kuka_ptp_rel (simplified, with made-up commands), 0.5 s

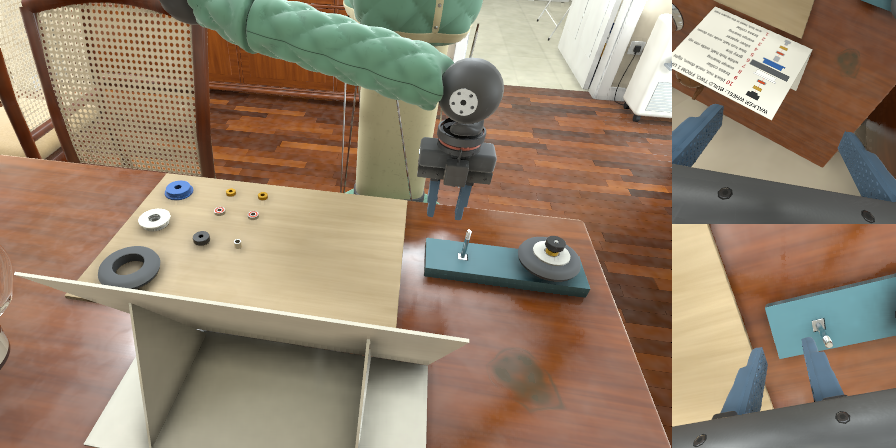R joints 82 24 -95 92 -98 82 -105, 800 22 111, 0 0 -100, 11 99 0, 35. L joints 94 31 -69 83 88 -86 53, 934 76 512, 30 -33 -90, 5 94 -33, 110. Torso joints 682. Camera 1414 -125 578, -77 -5 -64, -7 100 1

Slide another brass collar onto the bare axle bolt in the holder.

R: PTP_REL {A1 -0.45, A2 11.76, A3 -0.52, A4 10.67, A5 -1.38, A6 -0.63, A7 -0.93}
L: PTP_REL {A1 -0.06, A2 0.06, A3 0.02, A4 -0.07, A5 0.03, A6 0.04, A7 -0.12}
